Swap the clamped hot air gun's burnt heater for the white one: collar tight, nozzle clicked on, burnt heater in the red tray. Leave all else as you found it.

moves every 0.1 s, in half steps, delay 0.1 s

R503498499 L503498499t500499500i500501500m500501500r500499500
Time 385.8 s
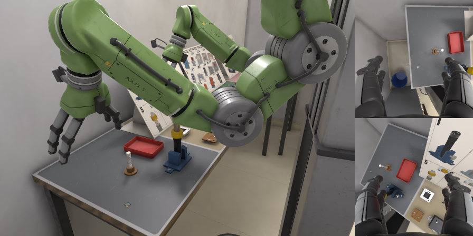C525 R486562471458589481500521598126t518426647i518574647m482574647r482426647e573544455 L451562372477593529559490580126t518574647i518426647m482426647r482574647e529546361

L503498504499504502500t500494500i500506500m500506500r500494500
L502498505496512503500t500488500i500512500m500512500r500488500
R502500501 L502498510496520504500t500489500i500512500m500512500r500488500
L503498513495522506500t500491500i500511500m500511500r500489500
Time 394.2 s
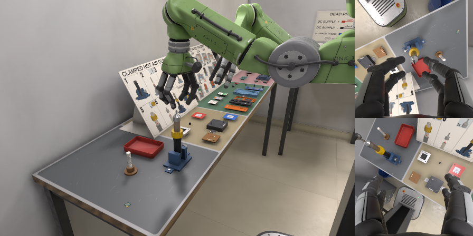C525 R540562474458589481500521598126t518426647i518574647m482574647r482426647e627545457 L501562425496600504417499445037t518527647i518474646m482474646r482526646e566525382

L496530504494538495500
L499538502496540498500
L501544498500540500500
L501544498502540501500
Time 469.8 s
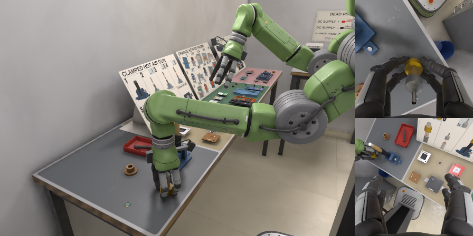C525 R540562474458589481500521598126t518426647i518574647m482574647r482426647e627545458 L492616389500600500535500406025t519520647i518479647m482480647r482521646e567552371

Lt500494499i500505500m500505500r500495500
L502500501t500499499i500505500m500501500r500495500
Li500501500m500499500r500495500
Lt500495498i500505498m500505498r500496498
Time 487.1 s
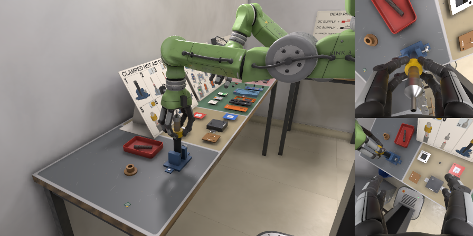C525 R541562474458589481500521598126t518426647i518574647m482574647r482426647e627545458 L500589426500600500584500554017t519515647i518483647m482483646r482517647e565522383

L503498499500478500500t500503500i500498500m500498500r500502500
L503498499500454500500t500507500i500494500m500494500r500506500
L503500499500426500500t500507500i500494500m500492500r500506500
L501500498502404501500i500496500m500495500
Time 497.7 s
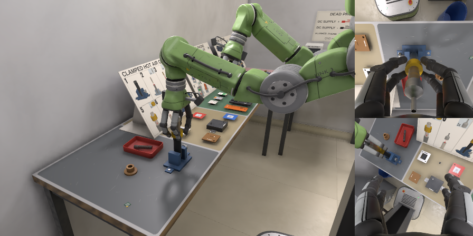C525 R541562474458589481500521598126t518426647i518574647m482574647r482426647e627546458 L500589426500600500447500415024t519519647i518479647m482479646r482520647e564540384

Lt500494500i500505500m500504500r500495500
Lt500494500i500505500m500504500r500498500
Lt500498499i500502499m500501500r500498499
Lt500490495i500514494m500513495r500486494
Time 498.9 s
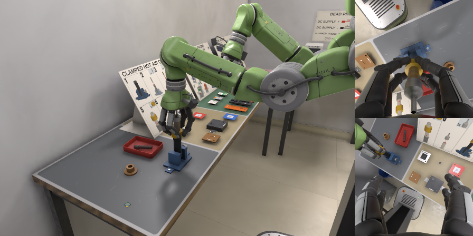C525 R541562474458589481500521598126t518426647i518574647m482574647r482426647e627546458 L500589426500600500410500456005t521507644i518487645m482485645r482515646e564538384

L500496500500602500500t498485492
L503496499502602501500
L503496499502602501500
L503498499500602500500
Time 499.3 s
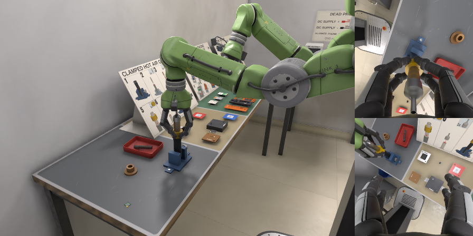C525 R540562474458589481500521598126t518426647i518574647m482574647r482426647e627546458 L500589426500600500404500527004t521507644i518487645m482486645r482515646e565536383

L502498501500604500500
L502496501500604500500
Re499502502 L503496499500596500500e501480498
L503498499500582500500
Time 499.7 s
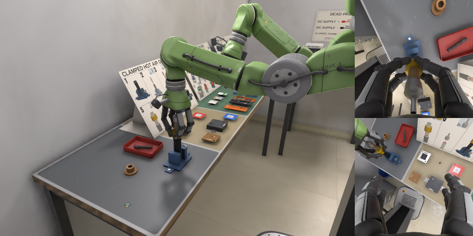C525 R540562474458589481500521598126t518426647i518574647m482574647r482426647e627546458 L500590426500600500439500580004t521507644i518487645m482486645r482515646e565534384

L502498501500572500500t497488493i500524487m500523488r500474486
L503496499502570501500t497487493i500526486m500525487r500472485
L503496499500570500500t497486492i500528485m500527486r500470484
L503498499500570500500
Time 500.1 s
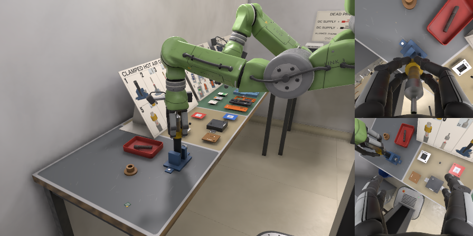C525 R540562474458589481500521598126t518426647i518574647m482574647r482426647e626546458 L500590426500600500493500600004t521506643i518486645m482487645r482515646e565531383

L502498501500556500500
L500498500500530500500
hold
L499498502500504500500
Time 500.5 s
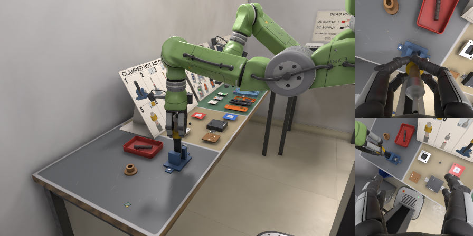C525 R541562473458589481500521598126t518426647i518574647m482574647r482426647e626546458 L501590425500600500517500598000t523501641i518486646m482490645r482513645e565530383

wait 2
Lt497494496i500526487m500519489r500476487
Lt497505501i500510495m500505496r500491495
Lt495522505i500492500m500487501r500509500
Lt495525506i500485501m500481502r500515501
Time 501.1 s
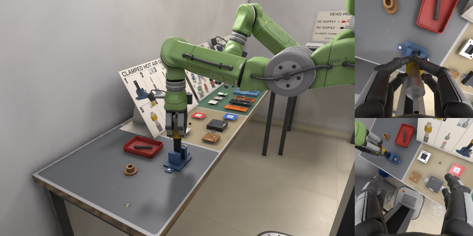C525 R541562474458589481500521598126t518426647i518574647m482574647r482426647e626546458 L501590425500600501518499598000t523501641i518486646m482490644r482514645e565530383

Lt496531506i500483502m500479503r500515501
Lt498520502i500489501r500512501
Lt500506500i500496500m500495500r500504500
Lt500498500m500501500
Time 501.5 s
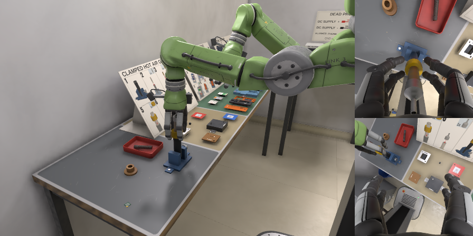C525 R540562474458589481500521598126t518426647i518574647m482574647r482426647e626546458 L500589426500600500519500598047t518533647i518471647m482470647r482530646e565530383

L504490497m500502500r500498500
L501476498
L500460500500496500500t500499500
L503446499500486500500
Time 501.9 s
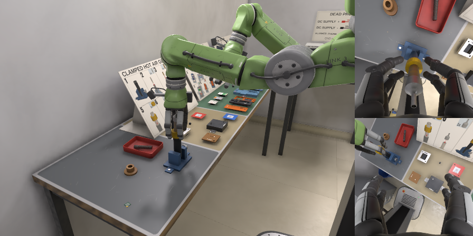C525 R541562474458589481500521598126t518426647i518574647m482574647r482426647e626546458 L500586426500600500519500598043t518529647i518471646m482471647r482529646e565528383

L503432499500476500500
L503420499500468500500
L504416497500464500500
L507422495502464501500
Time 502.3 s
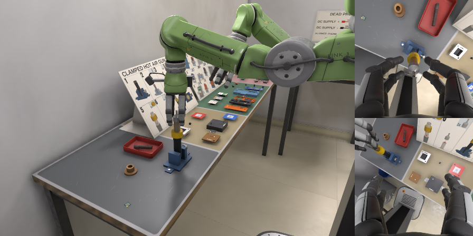C525 R541562474458589481500521598126t518426647i518574647m482574647r482426647e626546458 L500574426499600501504499600043t518529647i518471646m482471647r482529646e565524384

L513436491506464505500
L521454486511466510500e530512477
L528470480515468514500
L533480479516470517500
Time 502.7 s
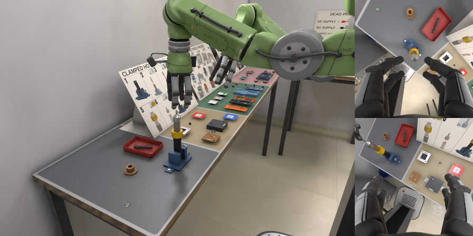C525 R540562474458589481500521598126t518426647i518574647m482574647r482426647e626546458 L503561424494600505478494597043t518529647i518471646m482471647r482529646e568522381

L533484479516472517500
L533490479516474517500
L527492482513478513500
L520492488509484509500
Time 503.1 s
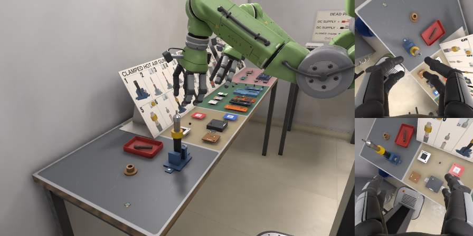C525 R541562474458589481500521598126t518426647i518574647m482574647r482426647e626547458 L509557420480597514461479589043t518529647i518471646m482471647r482529646e580529373

Re500498500 L512494495504492504500e513518493
hold
L503500499500500500500
hold
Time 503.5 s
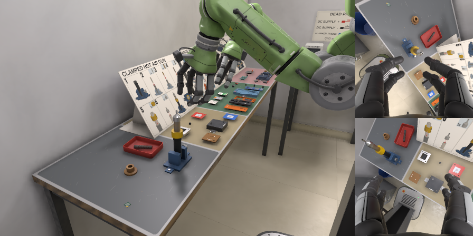C525 R540562474458589481500521598126t518426647i518574647m482574647r482426647e626546458 L511556419474595517455472585043t518529647i518471646m482471647r482529646e584533371

hold
hold
hold
hold
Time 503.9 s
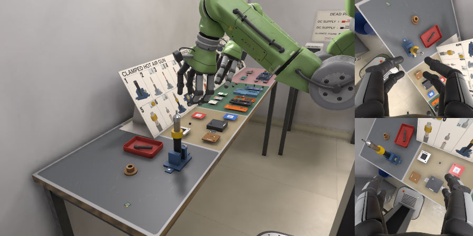C525 R541562474458589481500521598126t518426647i518574647m482574647r482426647e626546458 L511556419474595517455473585043t518529647i518471646m482471647r482529646e584533371

hold
hold
hold
hold
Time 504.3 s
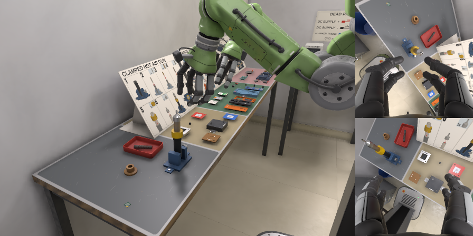C525 R540562474458589481500521598126t518426647i518574647m482574647r482426647e626546458 L511556419474595517455473585043t518529647i518471646m482471647r482529646e584533371

hold
hold
hold
hold
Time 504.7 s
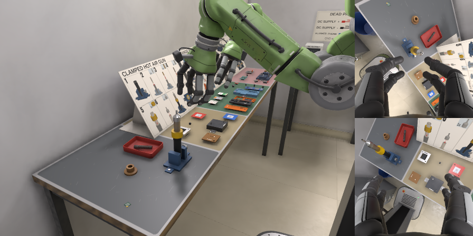C525 R540562474458589481500521598126t518426647i518574647m482574647r482426647e626546458 L511556419474595517455473585043t518529647i518471646m482471647r482529646e584533371

done
